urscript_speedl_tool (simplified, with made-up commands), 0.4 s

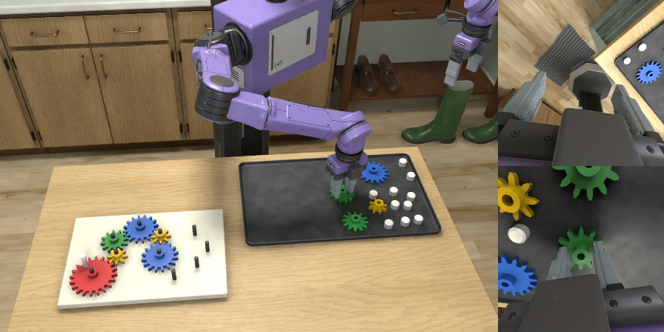R 245 1014 991, 0 100 0, -89 0 -45, 34. L 567 787 1205, 0 100 0, -75 0 -66, 94. Base. Camera 1912, 0 68 73, 100 1 0

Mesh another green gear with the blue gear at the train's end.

right: speedl(in_tool([0.000, 0.000, -0.023, 0.00, 0.00, 0.00]), a=5)
right: rq_move(254)
left: speedl(in_tool([0.000, 0.000, 0.000, 0.00, 0.00, 0.00]), a=5)
left: rq_move(0)
set_base([0.000, 0.000, 0.000])
